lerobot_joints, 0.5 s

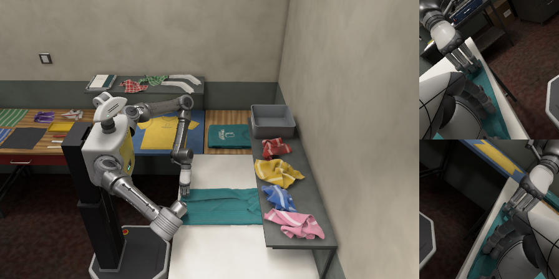R joints 73 57 -127 126 3 -13 50, 382 -113 27, 0 0 -100, 0 100 0, 36, tips 14 25 134, 24 77 136, 6 77 135, -11 77 131. L joints 68 57 -117 128 24 -19 30, 393 96 27, 0 0 -100, 0 100 0, 36, tips 14 -25 134, 25 -77 135, 6 -77 135, -11 -77 132. Torso joints 761. Base. Camera 568 -1290 1485, -1 80 -61, 100 1 0
{"right_j1.pos": 73.3, "right_j2.pos": 56.9, "right_j3.pos": -126.6, "right_j4.pos": 125.5, "right_j5.pos": 3.4, "right_j6.pos": -12.9, "right_j7.pos": 49.9, "right_grip.pos": 34, "right_thumb_x.pos": 14.4, "right_thumb_y.pos": 24.8, "right_thumb_z.pos": 133.9, "right_index_x.pos": 24.4, "right_index_y.pos": 76.8, "right_index_z.pos": 135.8, "right_middle_x.pos": 6.5, "right_middle_y.pos": 76.6, "right_middle_z.pos": 135.3, "right_ring_x.pos": -11.3, "right_ring_y.pos": 77.4, "right_ring_z.pos": 131.4, "left_j1.pos": 68.0, "left_j2.pos": 56.6, "left_j3.pos": -116.8, "left_j4.pos": 127.9, "left_j5.pos": 24.2, "left_j6.pos": -19.4, "left_j7.pos": 29.7, "left_grip.pos": 35, "left_thumb_x.pos": 14.3, "left_thumb_y.pos": -24.7, "left_thumb_z.pos": 134.1, "left_index_x.pos": 24.9, "left_index_y.pos": -76.9, "left_index_z.pos": 135.4, "left_middle_x.pos": 6.3, "left_middle_y.pos": -77.0, "left_middle_z.pos": 135.2, "left_ring_x.pos": -11.2, "left_ring_y.pos": -77.2, "left_ring_z.pos": 131.5, "t1.pos": 761.4, "forward.pos": 0.0, "left.pos": 0.0, "turn_left.pos": 0.0}

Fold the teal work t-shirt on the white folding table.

{"right_j1.pos": 71.9, "right_j2.pos": 56.1, "right_j3.pos": -125.9, "right_j4.pos": 123.7, "right_j5.pos": 3.3, "right_j6.pos": -12.4, "right_j7.pos": 49.6, "right_grip.pos": 35, "right_thumb_x.pos": 14.8, "right_thumb_y.pos": 24.6, "right_thumb_z.pos": 133.9, "right_index_x.pos": 25.4, "right_index_y.pos": 76.3, "right_index_z.pos": 135.6, "right_middle_x.pos": 6.5, "right_middle_y.pos": 76.8, "right_middle_z.pos": 135.4, "right_ring_x.pos": -11.3, "right_ring_y.pos": 77.5, "right_ring_z.pos": 131.4, "left_j1.pos": 67.1, "left_j2.pos": 55.9, "left_j3.pos": -116.7, "left_j4.pos": 126.2, "left_j5.pos": 24.0, "left_j6.pos": -18.7, "left_j7.pos": 29.2, "left_grip.pos": 35, "left_thumb_x.pos": 14.8, "left_thumb_y.pos": -24.6, "left_thumb_z.pos": 134.1, "left_index_x.pos": 24.9, "left_index_y.pos": -76.9, "left_index_z.pos": 135.4, "left_middle_x.pos": 6.3, "left_middle_y.pos": -77.1, "left_middle_z.pos": 135.2, "left_ring_x.pos": -11.2, "left_ring_y.pos": -77.3, "left_ring_z.pos": 131.5, "t1.pos": 761.3, "forward.pos": -0.2, "left.pos": 0.0, "turn_left.pos": 0.0}
